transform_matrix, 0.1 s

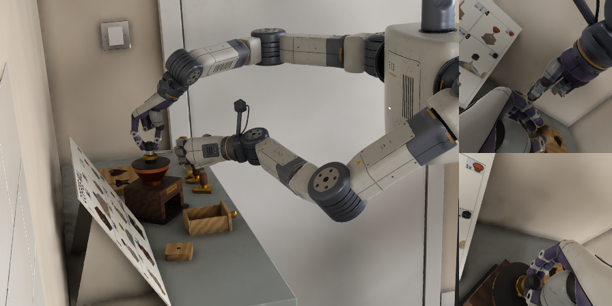R 660 -339 188, 0 1 -100, 86 -50 0, 16, tips 14 32 124, 24 62 125, 5 63 126, -10 41 57, -22 41 51. L 567 -336 181, 24 -96 -17, -97 -24 0, 12, tips 14 -33 124, 21 -60 126, 4 -60 125, -12 -61 122, -27 -63 109. Camera 842 1465 747, -20 -93 -31, -97 23 -6
right matrix: 0.504 0.863 0.004 0.660 0.863 -0.504 0.010 -0.339 0.010 -0.002 -1.000 0.188; gripper: 0.016; thumb: 0.014 0.032 0.124; index: 0.024 0.062 0.125; middle: 0.005 0.063 0.126; ring: -0.010 0.041 0.057; little: -0.022 0.041 0.051
left matrix: 0.044 -0.970 0.238 0.567 -0.169 -0.242 -0.955 -0.336 0.985 0.001 -0.175 0.181; gripper: 0.012; thumb: 0.014 -0.033 0.124; index: 0.021 -0.060 0.126; middle: 0.004 -0.060 0.125; ring: -0.012 -0.061 0.122; little: -0.027 -0.063 0.109

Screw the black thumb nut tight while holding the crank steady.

right matrix: 0.841 0.540 0.000 0.660 0.540 -0.841 0.004 -0.339 0.002 -0.003 -1.000 0.189; gripper: 0.001; thumb: 0.017 0.051 0.119; index: 0.023 0.053 0.122; middle: 0.005 0.054 0.122; ring: -0.011 0.042 0.056; little: -0.021 0.042 0.051
left matrix: 0.044 -0.970 0.238 0.568 -0.169 -0.242 -0.955 -0.336 0.985 0.002 -0.175 0.181; thumb: 0.015 -0.033 0.124; index: 0.021 -0.061 0.126
